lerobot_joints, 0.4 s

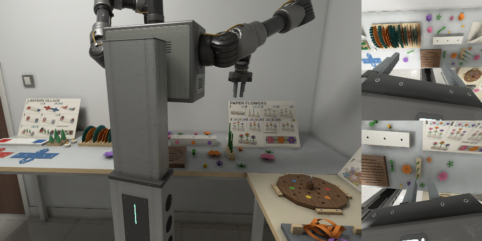R joints 127 48 -124 135 -65 8 142, 414 -296 335, 10 7 -99, 53 -85 0, 26. L joints 147 25 -124 104 -73 48 161, 471 227 543, 0 0 -100, 0 -100 0, 110. Torso joints 854. Base. Camera -742 -369 474, 92 32 -24, 32 -95 -1
{"right_j1.pos": 126.9, "right_j2.pos": 47.7, "right_j3.pos": -124.0, "right_j4.pos": 135.4, "right_j5.pos": -64.9, "right_j6.pos": 7.7, "right_j7.pos": 141.8, "right_grip.pos": 23, "left_j1.pos": 147.3, "left_j2.pos": 24.7, "left_j3.pos": -124.2, "left_j4.pos": 104.2, "left_j5.pos": -72.7, "left_j6.pos": 47.5, "left_j7.pos": 161.0, "left_grip.pos": 100, "t1.pos": 853.9, "forward.pos": 0.0, "left.pos": 0.0, "turn_left.pos": 0.0}

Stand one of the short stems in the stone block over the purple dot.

{"right_j1.pos": 109.4, "right_j2.pos": 52.2, "right_j3.pos": -125.4, "right_j4.pos": 137.7, "right_j5.pos": -58.8, "right_j6.pos": -11.8, "right_j7.pos": 122.4, "right_grip.pos": 23, "left_j1.pos": 147.3, "left_j2.pos": 24.6, "left_j3.pos": -124.2, "left_j4.pos": 104.2, "left_j5.pos": -72.7, "left_j6.pos": 47.6, "left_j7.pos": 161.0, "left_grip.pos": 100, "t1.pos": 853.6, "forward.pos": 0.0, "left.pos": 0.0, "turn_left.pos": 0.0}
